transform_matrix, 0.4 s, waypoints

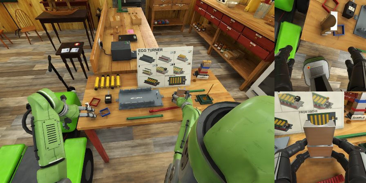R 466 -597 55, 77 -50 -41, -55 -84 0, 48, tips 18 -32 146, 18 32 146, -18 32 146, -18 -32 146. L 562 37 136, 19 -25 -95, -16 -96 22, 126, tips 18 74 147, 18 -74 147, -18 -74 147, -18 74 147. Base. Camera 102 -42 733, 59 -34 -73, -50 -86 0
right matrix: 0.341 -0.546 0.765 0.466 -0.221 -0.838 -0.499 -0.597 0.914 0.001 -0.407 0.055; gripper: 0.048; thumb: 0.018 -0.032 0.146; index: 0.018 0.032 0.146; middle: -0.018 0.032 0.146; ring: -0.018 -0.032 0.146
left matrix: 0.968 -0.161 0.191 0.562 -0.111 -0.962 -0.249 0.037 0.224 0.220 -0.950 0.136; gripper: 0.126; thumb: 0.018 0.074 0.147; index: 0.018 -0.074 0.147; middle: -0.018 -0.074 0.147; ring: -0.018 0.074 0.147
base: 0.000 0.000 0.000

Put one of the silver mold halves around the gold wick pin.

right matrix: 0.340 -0.542 0.768 0.458 -0.219 -0.840 -0.496 -0.600 0.915 0.000 -0.404 0.076; gripper: 0.033; thumb: 0.018 -0.008 0.138; index: 0.018 -0.003 0.133; middle: -0.018 -0.002 0.133; ring: -0.018 0.003 0.133
left matrix: 0.968 -0.161 0.191 0.562 -0.111 -0.962 -0.249 0.038 0.224 0.220 -0.950 0.136
